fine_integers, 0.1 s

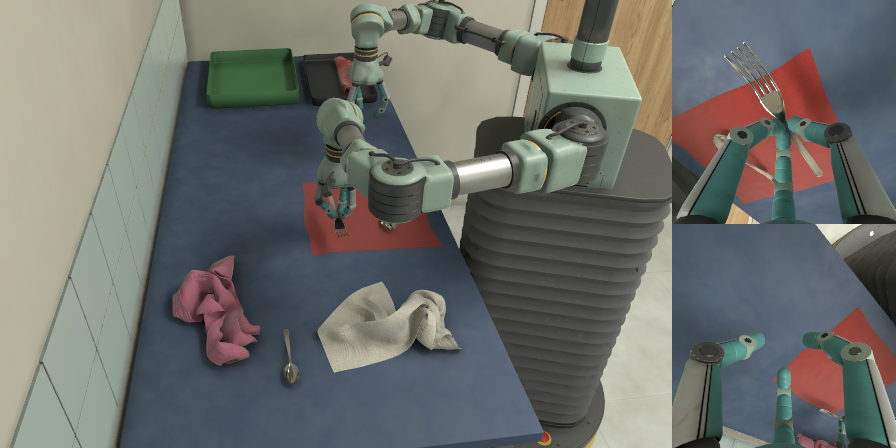R 514 -184 150, 0 0 -100, -50 87 0, 50, tips 0 -33 147, 29 16 146, -28 16 146. L 506 176 71, 1 0 -100, 91 41 1, 2, tips 0 14 146, 5 -4 146, -6 -4 146. Base. Camera 275 1252 874, 17 -78 -61, -98 -22 0
51400,-18433,14957,-8100,30344,-21,5003,0,-3344,14652,2854,1632,14645,-2840,1625,14622,50567,17644,7052,17002,26373,96,206,0,1378,14629,524,-351,14603,-572,-403,14588,0,0,0

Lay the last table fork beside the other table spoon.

51403,-18437,14958,-8098,30340,-19,4978,0,-3384,14660,2858,1630,14688,-2859,1666,14629,47392,13220,7118,16702,26571,-105,0,0,103,13954,-1008,564,13541,855,499,13556,0,-19,0
